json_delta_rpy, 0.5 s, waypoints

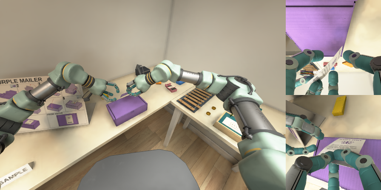R 557 16 173, 33 70 -64, 15 -71 -69, 0, tips 0 -5 146, 8 3 146, -7 5 146. L 562 108 146, 29 -54 -79, 58 75 -30, 38, tips 0 27 147, 23 -14 147, -24 -14 147. Base. Head -7 40. Camera 110 -9 514, 76 -9 -65, -12 -99 0

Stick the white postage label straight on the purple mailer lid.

{"right": {"position": {"x": -17.8, "y": -10.1, "z": -43.3}, "rotation": {"roll": 0.0, "pitch": 0.0, "yaw": 0.5}, "thumb": {"thumb_x": 0.0, "thumb_y": 6.3, "thumb_z": -3.3}, "index": {"index_x": -10.3, "index_y": -4.1, "index_z": -6.0}, "middle": {"middle_x": 9.2, "middle_y": -6.1, "middle_z": -5.3}}, "left": {"position": {"x": 14.6, "y": -47.0, "z": -26.8}, "thumb": {"thumb_x": 0.0, "thumb_y": 0.2, "thumb_z": 0.1}, "index": {"index_x": -0.1, "index_y": 0.1, "index_z": 0.2}, "middle": {"middle_x": -0.1, "middle_y": 0.1, "middle_z": 0.2}}, "base": {"forward": 0.1, "left": -0.1, "turn_left": 0.0}}
